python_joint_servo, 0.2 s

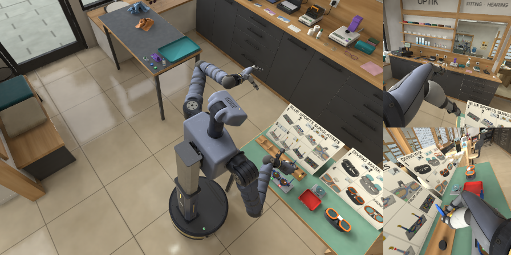R joints 3 25 -29 112 144 80 -41, 536 -282 949, 81 6 -58, 8 -100 1, 0, tips 15 37 125, 16 53 126, 7 44 65, -10 41 58, -21 40 53. L joints 94 49 -53 140 44 -105 119, 479 150 1403, 69 -45 -57, -70 -62 -36, 96, tips 15 12 123, 21 -106 124, 4 -106 125, -13 -107 122, -28 -104 102. Torso joints 812. Base. Camera -400 -448 2372, 32 46 -83, 83 -56 1
right.servo_j([0.051, 0.444, -0.498, 1.947, 2.517, 1.399, -0.713])
right.gripper.move(0.000)
right.move_thumb(0.015, 0.037, 0.125)
right.move_index(0.016, 0.053, 0.126)
right.move_middle(0.007, 0.044, 0.065)
right.move_ring(-0.010, 0.041, 0.058)
right.move_little(-0.021, 0.040, 0.053)
left.servo_j([1.634, 0.854, -0.916, 2.451, 0.766, -1.825, 2.086])
left.gripper.move(0.096)
left.move_thumb(0.015, 0.012, 0.123)
left.move_index(0.021, -0.106, 0.124)
left.move_middle(0.004, -0.106, 0.125)
left.move_ring(-0.013, -0.107, 0.122)
left.move_little(-0.028, -0.104, 0.102)
torso.move(0.812)
base.move(0.000, 0.000, 0.000)

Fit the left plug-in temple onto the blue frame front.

right.servo_j([-0.045, 0.414, -0.554, 2.053, 2.393, 1.499, -0.687])
right.move_thumb(0.016, 0.050, 0.121)
right.move_index(0.018, 0.040, 0.121)
right.move_middle(0.007, 0.044, 0.064)
right.move_ring(-0.010, 0.041, 0.057)
right.move_little(-0.021, 0.041, 0.051)
left.servo_j([1.635, 0.853, -0.917, 2.449, 0.766, -1.825, 2.085])
